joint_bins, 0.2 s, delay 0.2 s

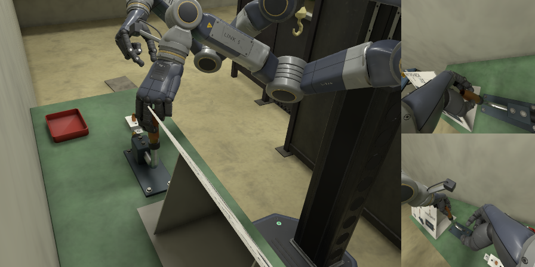R joints 57 49 -30 94 86 -103 14, 456 -249 247, -21 68 -70, 95 30 0, 13, tips 15 27 124, 15 66 125, 6 44 74, -10 40 66, -21 39 60. L joints -68 64 42 70 -76 -97 52, 509 -67 179, 1 0 -100, -77 -64 0, 15, tips 16 -31 124, 25 -62 126, 4 -60 125, -10 -40 58, -21 -39 53. Torso joints 573. Base. Camera 720 545 607, -39 -72 -58, -89 45 4

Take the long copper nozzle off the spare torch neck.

128 128 128 128 128 128 128 33 128 128 128 128 128 128 128 128 128 128 128 128 128 128 128 128 129 127 128 127 127 127 1 128 128 128 128 128 128 128 128 128 127 127 127 128 127 127 128 128 128 128
